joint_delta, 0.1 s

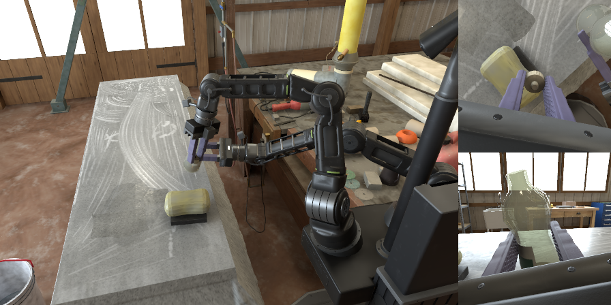R joints -54 81 -6 55 136 43 18, 463 544 348, 16 98 11, 96 -18 22, 47. L joints -49 40 -123 94 24 74 139, 335 555 403, 1 26 -97, 49 -84 -22, 28. Torso joints 534. Camera -607 652 1052, 81 -18 -56, -23 -97 -1

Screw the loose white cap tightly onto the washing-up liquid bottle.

R500500500500500500500493 L454499490479529503488493
